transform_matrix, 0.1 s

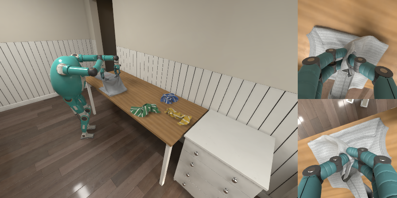R 387 -51 1003, 0 -1 -100, -30 95 -1, 0, tips 0 -5 141, 12 6 144, -12 7 144. L 576 80 1003, 1 -1 -100, 74 -67 1, 0, tips 0 7 143, 12 -8 144, -12 -8 144. Base. Camera 610 -1698 1666, 21 83 -52, 97 -22 5
right matrix: -0.954 -0.299 0.004 0.387 -0.299 0.954 -0.006 -0.051 -0.002 -0.007 -1.000 1.003; gripper: 0.000; thumb: 0.000 -0.005 0.141; index: 0.012 0.006 0.144; middle: -0.012 0.007 0.144
left matrix: 0.668 0.744 0.007 0.576 0.744 -0.668 -0.010 0.080 -0.003 0.012 -1.000 1.003; gripper: 0.000; thumb: 0.000 0.007 0.143; index: 0.012 -0.008 0.144; middle: -0.012 -0.008 0.144
base: 0.000 0.000 0.000

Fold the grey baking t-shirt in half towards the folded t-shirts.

right matrix: -0.947 -0.320 0.014 0.383 -0.320 0.947 -0.025 -0.045 -0.005 -0.028 -1.000 0.998; thumb: 0.000 0.016 0.128; index: 0.012 -0.011 0.135; middle: -0.012 -0.011 0.135
left matrix: 0.685 0.729 0.018 0.572 0.729 -0.684 -0.024 0.085 -0.006 0.029 -1.000 0.998; thumb: 0.000 -0.016 0.128; index: 0.012 0.010 0.135; middle: -0.012 0.010 0.135
